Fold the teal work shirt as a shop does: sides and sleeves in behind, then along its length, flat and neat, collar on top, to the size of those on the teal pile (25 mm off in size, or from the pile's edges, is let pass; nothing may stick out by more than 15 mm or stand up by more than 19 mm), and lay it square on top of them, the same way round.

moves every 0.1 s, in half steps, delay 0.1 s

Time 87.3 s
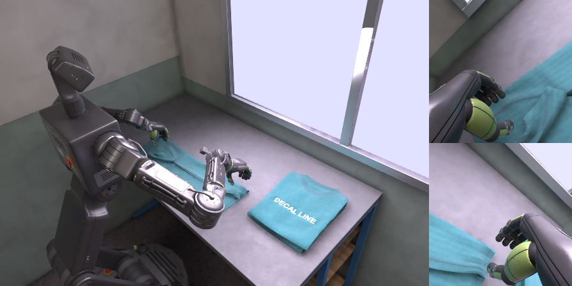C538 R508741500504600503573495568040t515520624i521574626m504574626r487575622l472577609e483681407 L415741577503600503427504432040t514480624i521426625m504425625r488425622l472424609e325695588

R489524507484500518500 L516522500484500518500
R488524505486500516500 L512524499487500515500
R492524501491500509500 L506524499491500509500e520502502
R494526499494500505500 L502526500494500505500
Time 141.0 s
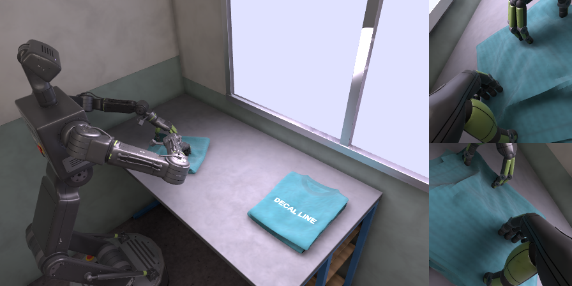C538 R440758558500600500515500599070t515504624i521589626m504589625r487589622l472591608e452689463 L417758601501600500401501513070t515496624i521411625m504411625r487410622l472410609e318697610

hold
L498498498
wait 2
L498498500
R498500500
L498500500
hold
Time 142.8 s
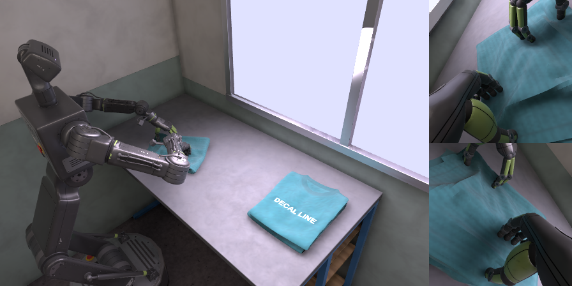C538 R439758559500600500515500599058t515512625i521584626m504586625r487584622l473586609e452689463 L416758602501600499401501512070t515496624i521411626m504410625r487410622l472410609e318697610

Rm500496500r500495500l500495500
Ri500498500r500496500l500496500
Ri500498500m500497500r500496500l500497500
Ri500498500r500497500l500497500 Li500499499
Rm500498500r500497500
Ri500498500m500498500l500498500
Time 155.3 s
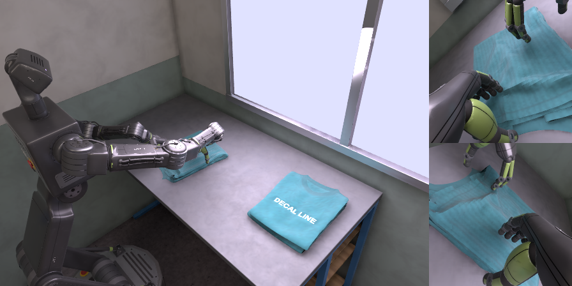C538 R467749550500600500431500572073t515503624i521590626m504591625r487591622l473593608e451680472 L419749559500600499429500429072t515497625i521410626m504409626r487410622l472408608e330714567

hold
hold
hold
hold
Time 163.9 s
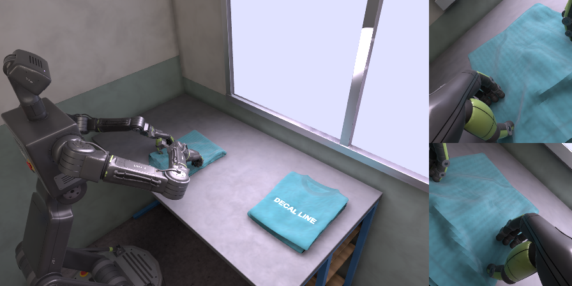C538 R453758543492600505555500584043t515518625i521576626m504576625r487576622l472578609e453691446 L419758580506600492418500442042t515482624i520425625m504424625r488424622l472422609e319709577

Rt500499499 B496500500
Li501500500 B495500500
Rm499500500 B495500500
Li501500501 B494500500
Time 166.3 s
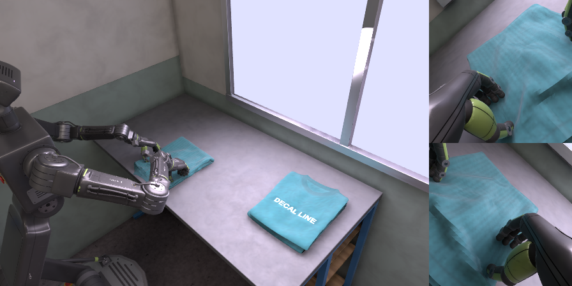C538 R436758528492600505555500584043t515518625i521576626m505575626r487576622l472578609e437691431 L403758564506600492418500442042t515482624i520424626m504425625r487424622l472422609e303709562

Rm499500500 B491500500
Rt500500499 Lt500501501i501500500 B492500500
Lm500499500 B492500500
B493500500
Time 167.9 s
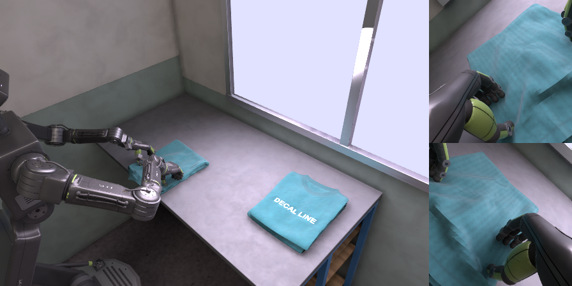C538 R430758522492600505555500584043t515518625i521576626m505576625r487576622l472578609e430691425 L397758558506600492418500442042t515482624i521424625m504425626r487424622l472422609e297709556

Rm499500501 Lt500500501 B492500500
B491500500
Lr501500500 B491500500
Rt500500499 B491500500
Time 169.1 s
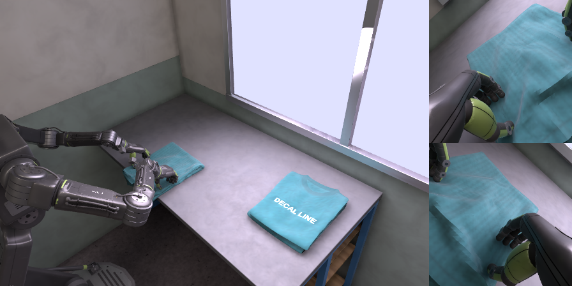C538 R425758517492600505555500584043t515518624i521576626m504576625r487576622l472578609e425691420 L391758553506600492418500442043t515482625i521424625m504424625r487424622l472422609e291709550

hold
Li500501501
Lt500501499
R498496498t501500500 L498496500
R498488498 L498488498m501500500
R498478500502502498500t500499500m499500500 L498478498502500498500
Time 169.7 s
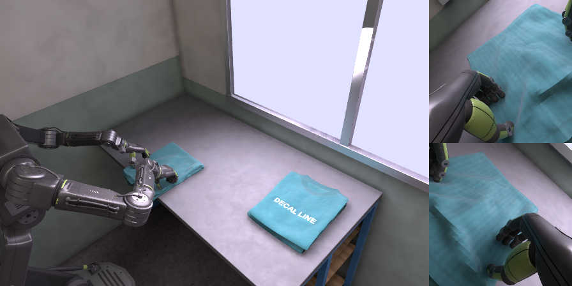C538 R425758517492600505555500584043t515518625i521576626m505575625r487576622l472578609e425691419 L391758553506600492418500442043t515482624i521425626m503424626r487424622l472422609e291709551

R498466498504504498500m499501500 L498468498
R498460498506506497500i500501500r500501500l500501500 L496462498504498496500t500500501i500498500m500499500r500499500l500499500
R498458496508506495500m500501500 L496460496505498493500
R495464494508506495500t500498500i500502500m500502500r500502500l500502500 L493464495505498491500t500501501i500497500m500498500r500498500l500498500
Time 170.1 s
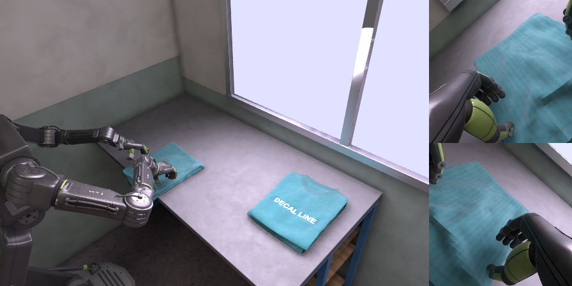C538 R425751517494599509557496582044t515517625i521576626m504576625r487577622l472579609e426689418 L391751553509599494419504442044t515483624i521424626m504424626r487424622l472421609e290708552

R489470491511506493500 L489470493507496489500
R487474487515508490500t500497500i500503500m500503500r500503500l500503500 L483476490509496487500t500503500i500497500m500497500r500497500l500497500
R482476484517508490500 L478478484510498483500
R478478482519506488500t500496500i500504500m500504500r500504500l500504500 L476478482512498481500t501504500i500497500m500496500r500496500l500496500
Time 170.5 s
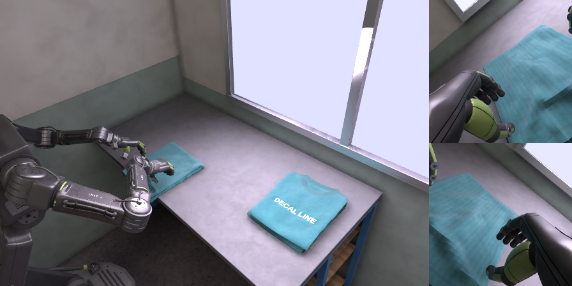C538 R423744515501598518561485578049t515515625i521579626m504579625r487579622l472581609e425690413 L388744552518598500421515440049t514485625i521421626m504421626r487421622l472419609e286708552

R476482478519506486500e491514469 L472482481512496481500
R473484475521506486500t500496500i500504500m500504500r500504500l501503500 L472486479514496478500t500504500i500496500m500496500r500496500l500496500
R471486475522504484500l501502500 L470488479516498478500
R469490473522504484500t500496500i500503500m500504500r500503500 L468490477516498478500t500504500i500496500m500497500r500496500l501498500
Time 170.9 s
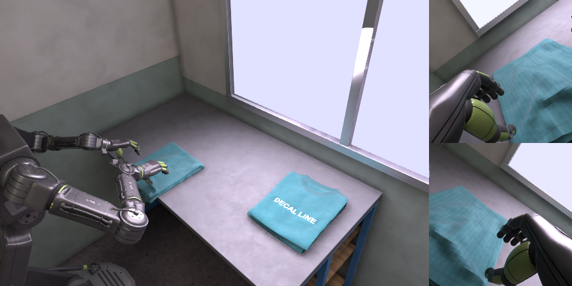C538 R418740511512594533562467571057t515511625i521583626m504583625r487583622l472585609e423694406 L383740548533594511426533441057t515489625i521417626m504417626r487417622l472414609e276712548

R469492473520504484500l500501500 L468492477516498478500l501498500
R471494473520504482500t500497500i500503500m500503500r500503500l500502500 L469496475516498478500t500503500i500497500m500497500r500497500l500497500e453514471
R471496475520504482500l500502500 L471500475516498478500e457514470
R471500475518506482500t500497500i500503500m500502500r500503500l500504500 L471502475516498480500t500503500i500497500m500497500r500497500l500498499
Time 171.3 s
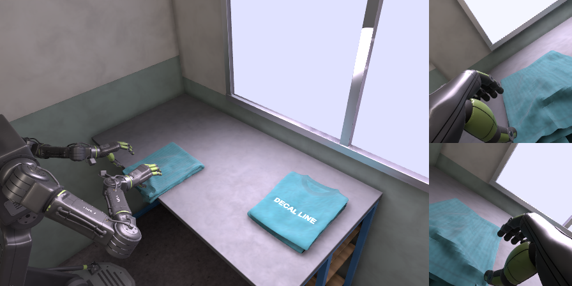C538 R413739506523586545559450564063t515508625i521586626m504586625r487586622l473587609e417700398 L377739544546586521433550444063t515492625i521414626m504414626r487413622l472411609e265715542

R469504473518506482500 L469504473516498480500r500498500
R465508471520504482500t500497500i500503500m500503500r500503500l500502499e472524481 L465508471518496480500t500503500i500497500m500497500r500497500l500497499
R463512468520504482500 L463514470518496480500
R463516468518504480500t500498500i500502500m500503500r500502500l500504499 L463516470518498480500t500502500m500498500r500498500l499495498
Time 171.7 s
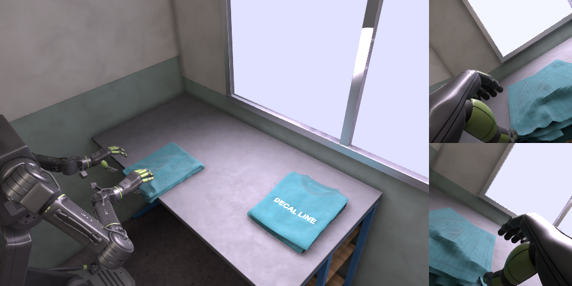C538 R405740500538573557552432552070t515505625i521589626m504589625r487590622l473589609e411706393 L370740538559573534445567451070t515495625i521411626m504411626r487410622l473411609e255719533

R465520467518504480500 L463518470520498480500e468504463
R467520471518504480500t500498500i500501500r500502500 L465522471518498482500t500502500i500498500m500498500r500499500
R469522475516502482500l499503499 L471524475516498482500
R476526478514502484500 L476526480514498484500
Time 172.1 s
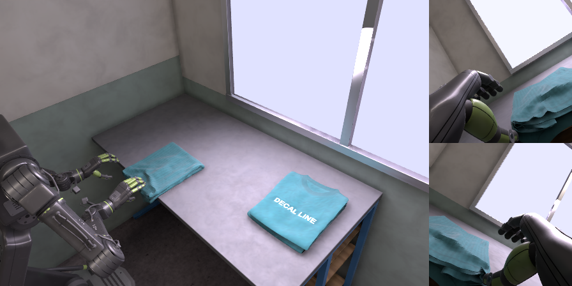C538 R398743493549558565543419540074t515503625i521591626m504591625r487592622l473592608e403712390 L362744532568559544456581460073t515497625i521409626m504409626r487409622l473410609e248720525

R482528484513502487500 L482526486513498487500
R489532491511500489500 L489530491511500487500
R493542495509500491500 L493540495511500489500
R496548496507500491500 L496546498509500491500
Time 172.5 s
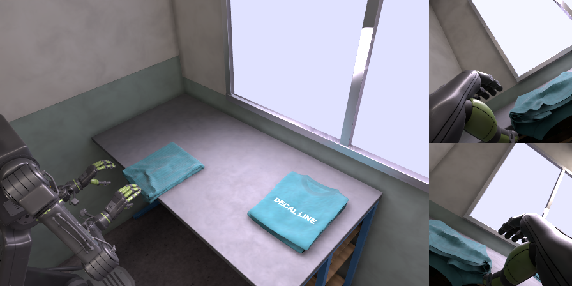C538 R395750490555546570534412532074t515502625i521591626m504591625r487592622l472593608e398716391 L359750529574547549466588468075t515498625i521408626m504408626r487408622l473410609e248721521

R498544496505500493500 L498544498505500493500
R498538498504500496500 L498538500504500498500
R498530500 L498530500504500498500
R500522500500500498500e497506514 L498520500
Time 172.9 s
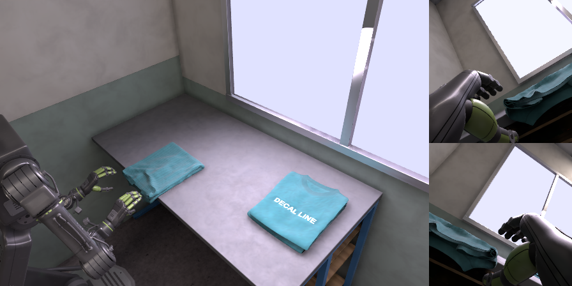C538 R394759490557541572530409528074t515502625i521591626m504591625r487592622l472594608e393720394 L359759528576541551470591472075t515498625i521408626m504408626r487408622l473410609e252724519

R500510500 L500510500
R500502500500500500500
hold
hold
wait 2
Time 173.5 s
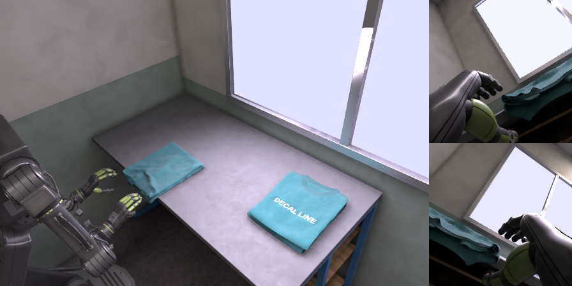C538 R394761490557540572530409528074t515502625i521591626m504591625r487592622l472594608e393721396 L359761528576540551470591472075t515498625i521408626m504408626r487408622l473410609e254725519

R502498500
L500500502
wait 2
R502502504t500498500i500503500m500503500r500502500l500502499 L504500500t500502500i500498500m500498500r500497500l499495498
R507504505t500494500i500507500m500507500r500506500l500505498 L508502501t500506500i500494500m500494500r500493500l500493497
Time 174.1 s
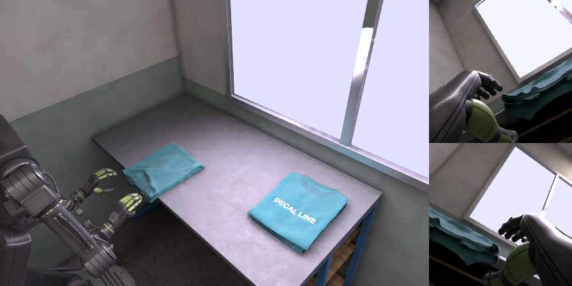C538 R395761490557540572530409528075t515502625i521591626m504591625r487592622l472594608e393721396 L359762529576540551470591472075t515498625i521408626m504408626r487408622l473410609e254725519

R509506507 L514506503
R511508509t500494500i500506500m501506500r500506500l500506497 L518506502t500506499i500494499m500494499r500494500l500493497
R513508513 L521506506m500496500l499493497
R516506516m500502500 L521504512
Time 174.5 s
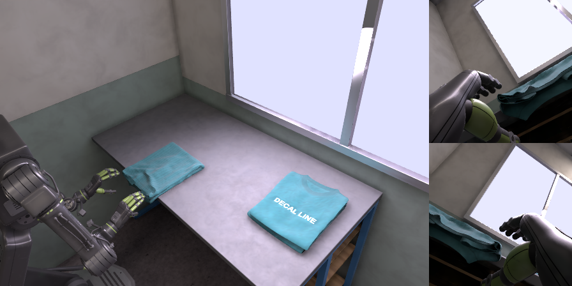C538 R397763492557540572530409528091t515494625i521600626m504599626r487600622l473598606e393722398 L362763529576540551470591472089t515505624i521401626m504401625r487400622l473405607e257726518

R518502518 L520502514t500501500
R518500518 L520500516
R518498516 L520498518
R518498518 L518498518
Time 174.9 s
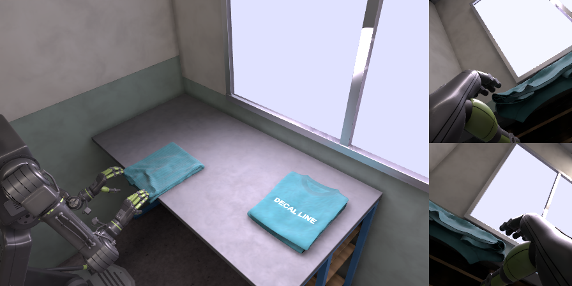C538 R401764496557540572530409528092t515493625i521601626m504600626r487601622l473598606e394722400 L367764532576540551470591472092t515507624i521399625m504399626r487399622l472400605e261727519

R520498518 L518498518
R520498518 L520498518
R520498520 L520498520
R520498520 L520498520
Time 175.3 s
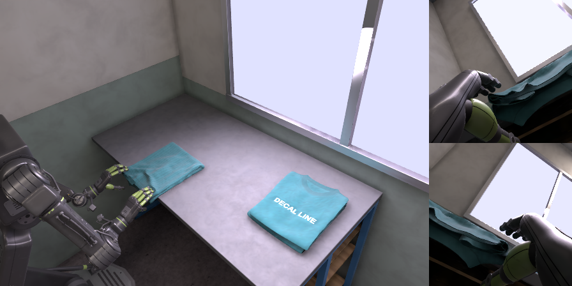C538 R405764500557540572530409528092t515494625i521601626m504600626r487601622l473598605e395722403 L371764537576540551470591473092t515507624i521399625m504399626r487399622l472400605e264727520

R518498516 L518498516
R515498513 L516498514
R511498509 L511498511
R507498507 L507498507
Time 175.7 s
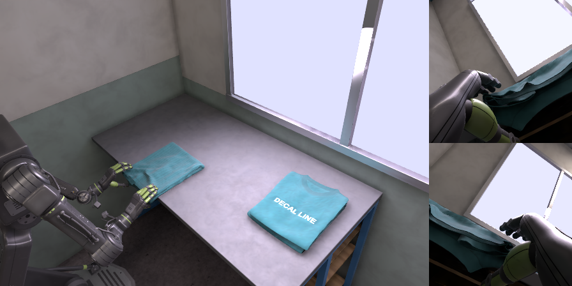C538 R409764503557540572530409528092t515494625i521601626m504600626r487601622l473598605e396721406 L375764540576541551470591472092t515507624i521399625m504399626r487399622l472400605e268727522

R502498504
hold
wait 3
R498498498 L498496498
hold
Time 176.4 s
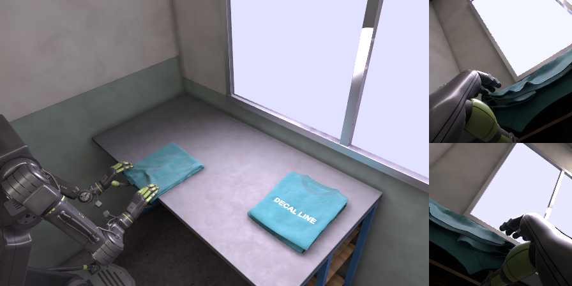C538 R410764504557540572530409528092t515494625i521601626m504600626r487601622l473599605e396721407 L376764541576541551470591472092t515507624i521399625m504399626r487399622l472400605e269727522

R498498498
L500498498
hold
Rt500502500i500497500m500498500r500498500l499499500 Lt500499500i500502500r501502500l500501501
Rt500503501i500499500m500499500 Lt500494501i500504501m500501500
Rt500502500i500498500m500498500 Lt500498500i500502500m500503500r500502500
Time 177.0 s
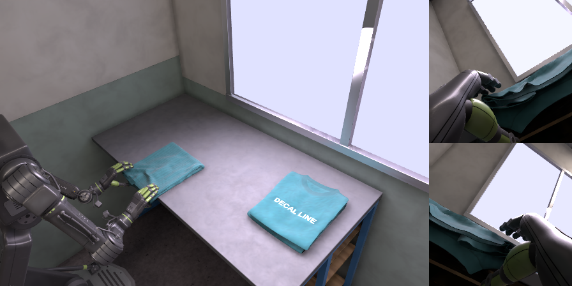C538 R410764504557540572530409528091t515494625i521599626m504600626r487600622l473598606e396721406 L376764541576541551470591472092t515506624i521400625m504399626r487400622l472401605e268727522

Rt500502500i500501500m500499500 Lt500495501i500503501m500501500
Rt500506501i500497501m500498500 Lt500501500i500500499m500502500
Rt500499500i500501500m500499500
Rt500503501i500498500m500498500 Li500499500
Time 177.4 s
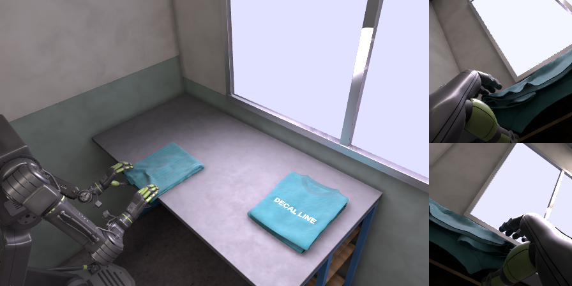C538 R410764504557540572530409528084t515499626i521598626m504598625r487599622l473595607e396721406 L376764541576541551470591472085t515503625i521403625m504402626r487401622l472401605e269727522

Rt500497499i500503499m501500500
Rt500504500i500499500m500499500
Rt500508501i500497501m500498500
Rt500500499i500497500r500497500l500502499 Lt500498500i500503500m500503500r500503500l500501501
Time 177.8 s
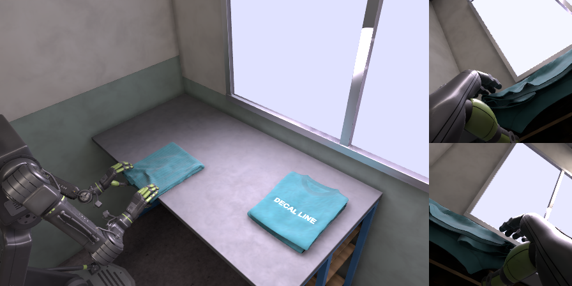C538 R410764504557540572530409528083t515500626i521598626m504597625r487599622l473595607e396721406 L376764541576541551470591472086t515504625i521402626m504402626r487401622l472401605e269727522

R498496498i500499499 Lt500497500i500501500m500501500l500502501
Lt500498500i500502500m500502500
Rt500499500i500502500m500499500 Lt500498500
Rt500499500i500499500m500500499l499502499 Lt500502500i500499500m500499500
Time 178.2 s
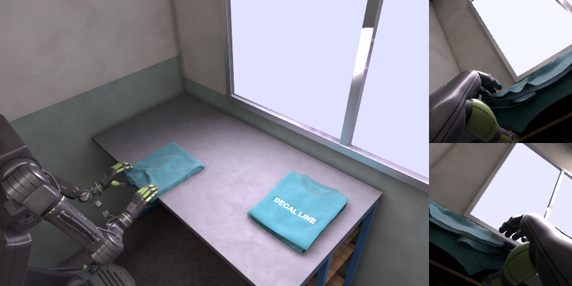C538 R410764504557540572530409528082t515499625i521597626m504595625r487596622l473594607e396721406 L376764541576541551470591472081t515500625i521405626m504404626r487404622l473404607e269727522

Rm500500499 Lt500496500i500501500m500501500r500505500l500502501
Rt500502499i500497499m500498500r500497500l499500500 Lt500498500i500503500m500503500r500503500
Rt501500500i500501500m500499501 Li500501500m500501500r500503500l500502501
Rt500506500i500498500m500497500 Li500502500m500502500r500499500l499500500
Rt500503500m500499500 Lt500498500i500501500m500501500r500503500l500503501
Rt500508500i500495500m500498500 Lt500500499m500502500r500499500l500499500
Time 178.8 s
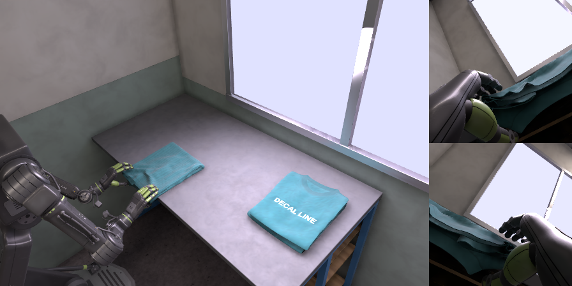C538 R410764504557540572530409528078t515501625i521595626m504593625r487593622l473592608e396721406 L376764541576541551470591472077t515499625i521406626m504406626r487408622l472407608e269727522

Rt500498500i500499500m500500501 Lt500497500m500501500r500503500l500501500
Rt500499500r500497500l499500500 Lt500498500i500503500m500503500r500501500l500499500
Rt500499500i500499500m500498500l500501500 Lt500497500i500501500m500501500r500504500l500501500
Rl500501500 Lt500492500i500503500m500502500
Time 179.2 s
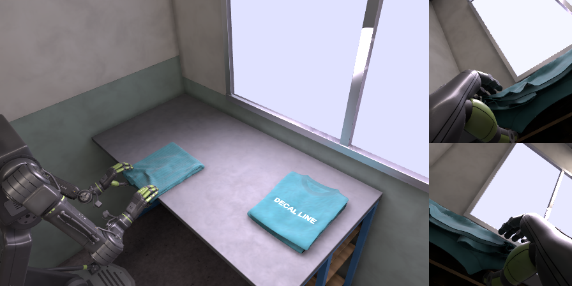C538 R410764504557540572530409528074t515503625i521591626m504592626r487593622l472591609e396721406 L376764541576541551470591472073t515496625i521408626m504408626r487410622l473411609e269727522

Lt501487500i500506500m500504500r500503500l499501500
Rt500503500i500496500m500496500r500497500l500498501 Lt501488500i500507500m500505500r500503500
Rt500504500i500498500m500499500 L498496500t500490499i500507500m500506499r500505500l499501499
Rt500502500i500498500m500498500 Lt500495499i500506499m500506499r500507500l499503499
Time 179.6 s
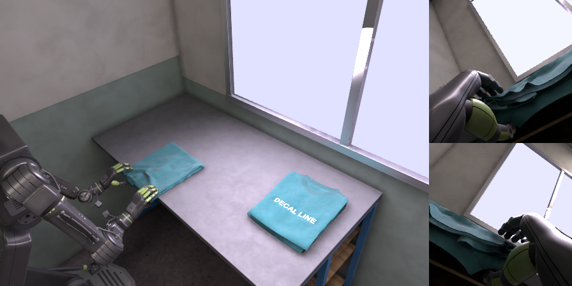C538 R410764504557540572530409528070t515505625i521589626m504589625r487590622l473591609e396721406 L376764541576541551470591472056t516485625i521414626m504412626r487413622l473415610e269727522

Rt500504500i500498500m500498500r500494500l500495500 Lm500506500r500508500l499505499
Rt500502500i500496500m500496500r500497500l500497500 Li500503500m500505500r500507500l499503499
Rt500503500i500499500m500499500r500496500l500496500 Lt500503500i500500501m500502500r500502500l500500499
R500496500t500501500i500498500m500498500r500501500l500501500 Lt499507500i500497500m500498500r500497500l500495500
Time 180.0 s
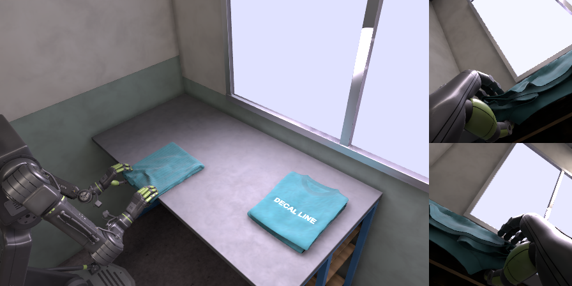C538 R410764504557540572530409528062t515509625i521586626m504586626r487584622l473586609e396721406 L376763541576540551470591472045t516480624i521420625m504419625r487421622l472421610e268727522

Rt500504500i500498500r500496500l500496500 Lt499510501i500496500m500496501r500494500l501494499
Rt500499500i500501500m500499500r500499500l500500499 Lr500495500l500495499
Rt500499500i500500499r500501500l500502500 Li500498500m500498500
Ri500500499l500503500
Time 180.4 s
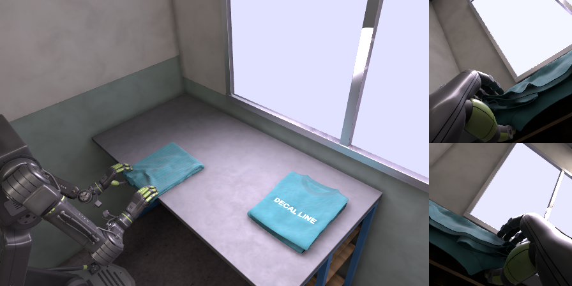C538 R410763504557540572530409528058t515511625i521584626m504584626r487582622l473583609e396721406 L376763541576541551470591472057t515489625i521417625m504417626r487417622l473415609e268727522

Ri500499500
Ri500499501r500497500l500496500 Lt500499500r500505500l500505500
Rt500505500i500496501m500498500r500494500l500494500 Lt501494500i500503500m500502500r500506500l500506500
Rt500510499i500494500m500497499 Lt501489499i500506500m500503500
Rt501514498i500493499m500496499l500497500 Lt501487499i500507500m500504500
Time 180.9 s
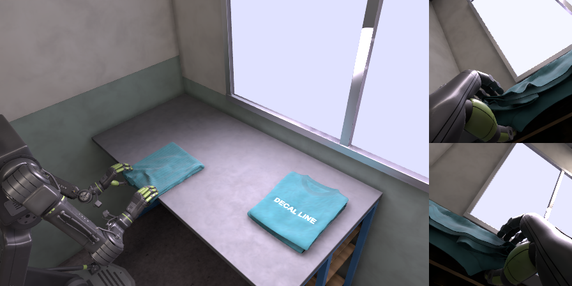C538 R410763504557540572530409528058t515510625i521583626m504584626r487581622l472582609e396721406 L376763541576541551470591472057t515489625i521417625m504416625r487419622l472418609e268727522

Rt501512498i500493499m500495499r500496500l500496500 Lt500488498i500508499m500506499r500504500l500503500
Rt500508499i500493499m500494500r500495500l500495500 Li500507499m500506499r500506500l500505500
Rt500505500m500494500r500494500l500495500 Lt500495499i500506499m500506499r500507500l500507500
Rt500504500i500495500m500495500r500494500l500495500 Lt500499500i500503500m500504500r500506500
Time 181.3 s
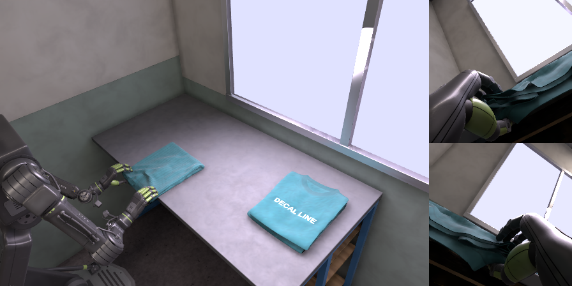C538 R410763504557540572530409528036t516525623i521574625m504578625r487576622l472577609e396721406 L376763541576540551470591472035t516474623i521426625m504423625r487424622l472422609e268727522

Rt500504500i500496500m500496500r500495500l500495500 L500498498t500499500i500502500m500504500r500505500l500504500
Ri500496500m500496500r500496500l500496500 Lt500496500i500503500m500504500r500504500l500503500
Rt500504500i500496500m500496500r500496500l500496500 Lt500495499i500504500
R498496498t500505499i500496500m500496500r500496500l500496500 L498496500t500494499i500505500m500504500r500503499l500503500
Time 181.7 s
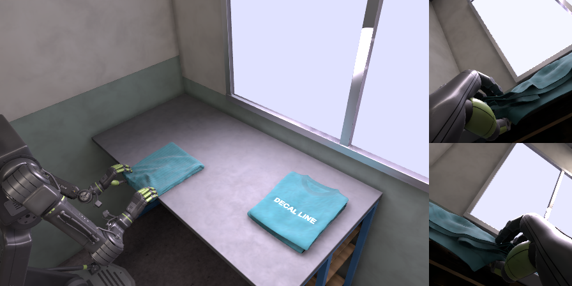C538 R410763504557540572530409528026t516529623i521568624m504572625r487569622l472571609e396721406 L376763541576540551470591473028t516472623i521430624m504427625r487430622l472428609e268727522

Rt500505499i500496500m500496500r500496500l500496500 Lt500494499i500505500m500504500r500504499l500503500
Rt500505499i500496500m500496500r500496500l500497500 Li500504499r500504500l501503500
Rt500504499i500496499l500497500 Lt500496499i500504499m500504499r500504500l501503500
Rt500504499i500496499m500497499r500497500l500497500 Lt500496499i500504499m500504499r500504500l500503500
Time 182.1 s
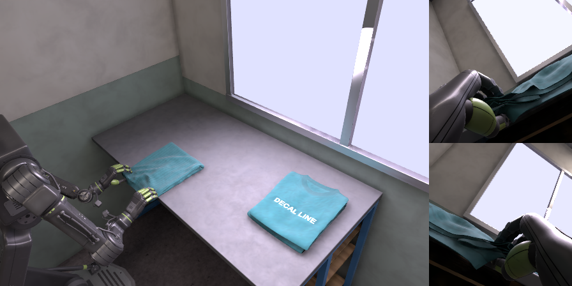C538 R410763504557540572530409528016t516535622i521564625m504567625r487564622l472566609e396721406 L376763541576540551470591473017t516465622i521434625m504431625r487433622l472432609e268727522

Rt500504499i500496499m500497499r500497500l500497500
Li500504500m500503500r500503500l500502500
R500498500m500498500
Rt500503499i500496499m500498500r500498499l501499500 Lt500498500m500503500r500502500l500502500
Rm500498500 L500498498t500497500i500505499m500504500r500503499
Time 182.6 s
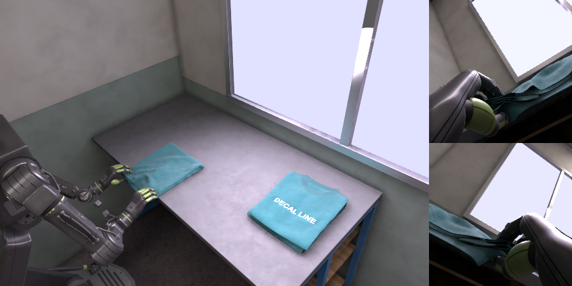C538 R410763504557540572530409528010t516538621i521561624m504564624r487561622l472563609e396721406 L376763541576540551470591473012t516462621i521436625m504434625r487436622l472435609e268727522

R498498500m500498500l500499500 Lm500504499l500502500
Rt500503500l500499500 Lt500497500i500505499m500504499r501503499
Rm500498500r500498500 Lt500496499i499505499m500504499r501503500l500502500
Ri500496499l500499500 Li499506499r500503500
Rt500504499i500495499m500497499l500499500 Lt500496499m500505499r500503500l500502500
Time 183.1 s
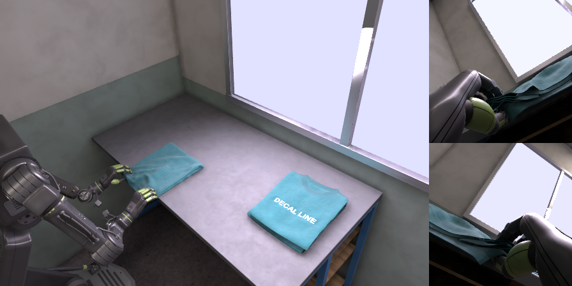C538 R410763504557540572530409528009t516538622i521561624m504563625r487559622l472561609e396721406 L376762541576540551470591473009t516461622i521437625m504436625r488439622l472438609e268727522

Rt500505499r500498500l500498500 Lr500503499
Ri499495499 Lt501495499i500506498r500503499
Li500507498r500503499l500501500
Rt500505498i499494498m500497499r500498500l500499500 Lm500505499r500503500
Ll500501500
Lt500495498r501504499
Ri500494499 Lt500494498i500507498m501505498l500501500
hold
hold
Ri500494498
Rm500497499
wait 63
R500492500 L498496498
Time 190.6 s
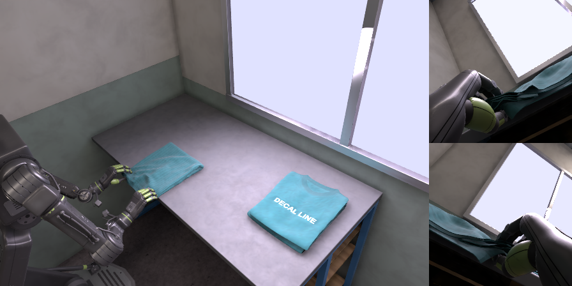C538 R410763504557540572530409528007t516539622i521560625m504561624r487557622l472558609e396721406 L376762541576540551470592473007t516460622i521438625m504437626r488441622l472442609e268727522

R500484500 L498488498
R500476500 L500480500
R500468500m500498500 L500472500
R500460500500500500500 L500462498498500500500m500504499
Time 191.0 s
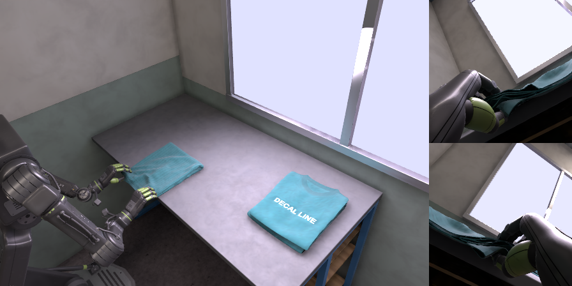C538 R410760504557541572530409528006t516539622i521560625m504560624r487557622l472558609e397720405 L376760541576541551470591473006t516460622i521440625m504439625r488442622l472442609e267727523

R502454500498500502500e521482488 L500456500i499506498
R502452502i500494498m500498499l500499500e523482490 L500454502
R502452502r501499500 L502454502498500502500l500501500
R502454502500500502500 L504452502
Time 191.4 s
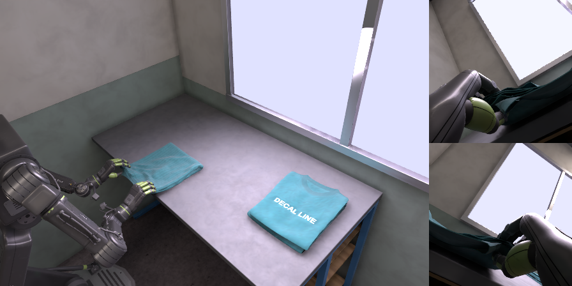C538 R410752504556542571531409529006t516539622i521560625m504560625r487557622l472558609e401717402 L376752541576541551469591472005t516460622i521440625m504440625r488443622l472442609e263726524

R504452504498500502500 L504452502498500502500
R504452504496500502500 L504454502496500502500
R504450504496500504500 L505452506496500504500
R509450505495500507500t500506498 L507452507495500507500
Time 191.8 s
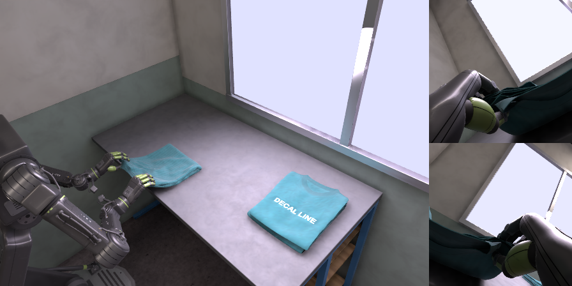C538 R411741505556544570533411531006t516539622i521559625m504560625r488556622l472557609e405714399 L377741542574544550467589470005t516460622i520440625m504440625r488443621l472443609e261725525

R509450507493500509500 L507450507493500507500
R509450509493500509500e522478500 L509450507491500509500
R509452509491500509500 L509450507491500509500
R511454509489500509500 L509452509491500509500
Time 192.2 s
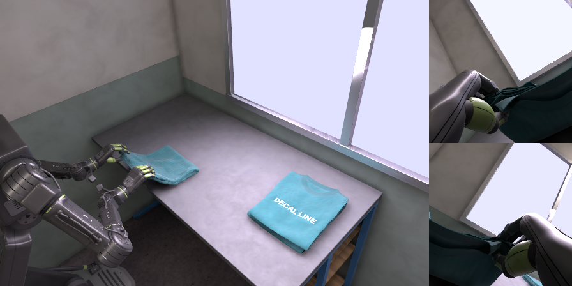C538 R413732507553551568538414534006t516539622i521559625m504560625r488556622l472557609e409710397 L379733544572550548463586465005t516460622i520440625m504440625r488443621l472443609e260724527

R511454509491500511500 L509454509491500511500
R509456509491500511500 L509456509491500511500r500501500
R509460507491500509500 L509460509491500509500
R509460507491500509500 L509462507491500509500
